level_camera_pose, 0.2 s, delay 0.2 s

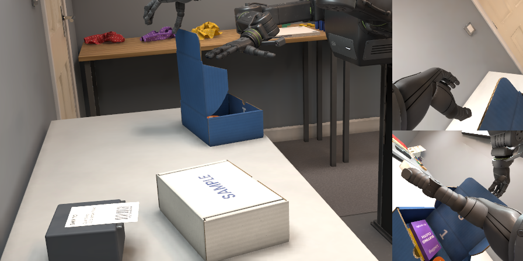R 76 315 1550, -34 87 -36, -60 -50 -63, 81, tips 103 2 27, 22 120 83, 4 128 86, -15 121 82, -32 103 72. L -98 166 1499, -37 93 8, 90 38 -20, 56, tips 13 -6 105, 18 -74 106, 3 -75 105, -11 -75 102, -22 -75 92. Base. Camera 1270, -2 29 96, 100 7 0
R519579637466587464440450437081t500500500i500500500m500500500r500500500l500500500 L476542625463593508590538480056t500500500i500500500m500500500r500500500l500500500 B500500500

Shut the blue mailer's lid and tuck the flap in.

Rt499499500i501503496l500502498 L476541624463593508590538480058t500501500i500499500l500499500
